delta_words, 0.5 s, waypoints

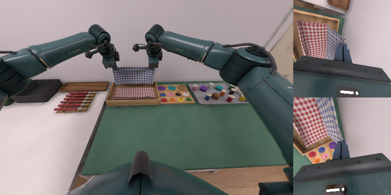R 31 249 555, -1 84 54, -4 -54 84, 2. L -185 249 549, -3 84 54, -3 -54 84, 2. Base. Camera 437, 0 66 75, 100 0 0

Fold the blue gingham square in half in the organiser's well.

R left 3 down 17 away 15 tipaway 2 close 2 L left 3 down 17 away 15 tipaway 2 open 3 B500500500
